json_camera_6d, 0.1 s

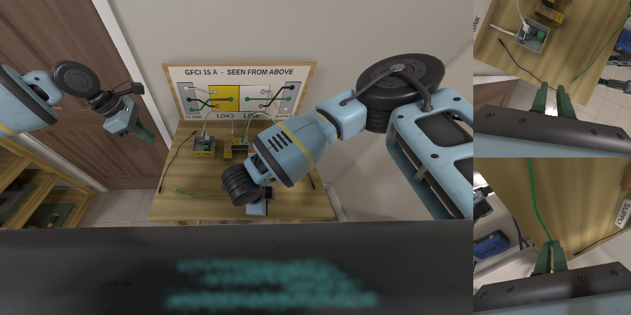R 98 135 513, 43 36 83, 5 -92 38, 7. L -275 -64 505, 34 51 79, 22 78 -59, 18. Base. Head -1 52. Camera 556, 0 -61 -79
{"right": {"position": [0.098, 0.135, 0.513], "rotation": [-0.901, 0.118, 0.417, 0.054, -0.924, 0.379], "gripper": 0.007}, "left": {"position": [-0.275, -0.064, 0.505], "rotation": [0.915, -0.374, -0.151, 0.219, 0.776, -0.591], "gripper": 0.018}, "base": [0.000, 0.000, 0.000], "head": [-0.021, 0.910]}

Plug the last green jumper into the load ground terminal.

{"right": {"position": [0.091, 0.111, 0.512], "rotation": [-0.941, 0.012, 0.339, 0.088, -0.956, 0.278], "gripper": 0.000}, "left": {"position": [-0.275, -0.063, 0.506], "rotation": [0.915, -0.374, -0.150, 0.219, 0.775, -0.592], "gripper": 0.018}, "base": [0.000, 0.000, 0.000], "head": [-0.022, 0.910]}
